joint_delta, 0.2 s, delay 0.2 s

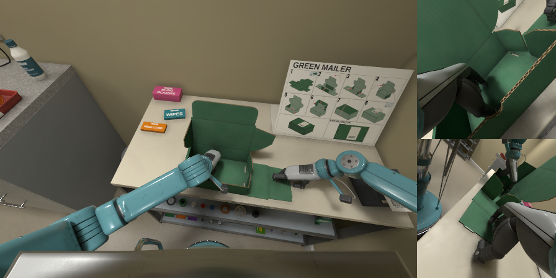R joints 18 58 -45 91 101 -46 -77, 359 -286 -2, 2 8 -100, 26 96 8, 29, tips 16 17 107, 16 77 108, 6 44 74. L joints 26 11 -61 97 -1 -69 45, 406 -16 17, 1 -1 -100, -94 34 -1, 39, tips 14 -8 124, 14 -81 125, 6 -44 75. Torso joints 377. Base. Head 0 54. Camera 116 0 624, 58 0 -81, 0 -100 0

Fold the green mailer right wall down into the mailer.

R506503498523489500528501t500500500i499500499m500500499 L495500496487494512504497t502495501i501498500m500500500 T499 B500500500
